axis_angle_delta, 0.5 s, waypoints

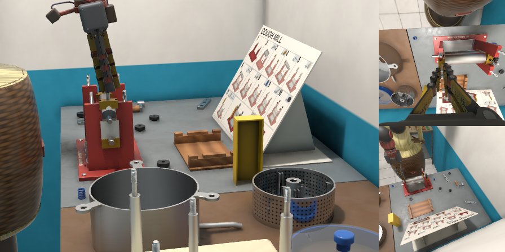R 345 -107 209, 17 -2 -98, 10 99 0, 7. Camera 126 -1412 523, 28 91 -30, 95 -30 -1

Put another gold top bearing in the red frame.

position: 0.0 -0.1 -2.6; gripper: 0.0
